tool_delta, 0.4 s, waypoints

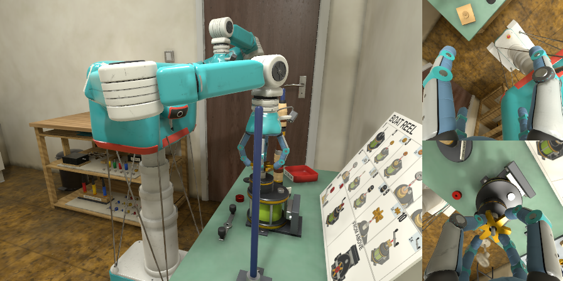R 119 216 560, -1 100 0, -31 -1 -95, 26, tips 0 -19 122, 33 0 122, 0 20 122, -32 0 123. L 39 65 966, 0 100 0, -33 0 -94, 126, tips 0 73 123, 73 0 123, 0 -73 123, -73 0 123. Base. Camera 372, 0 27 96, 100 2 0

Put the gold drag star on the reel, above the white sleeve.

R500501504500500500485t500507497i490498498m500491496r511498498 L500500500 B501500500
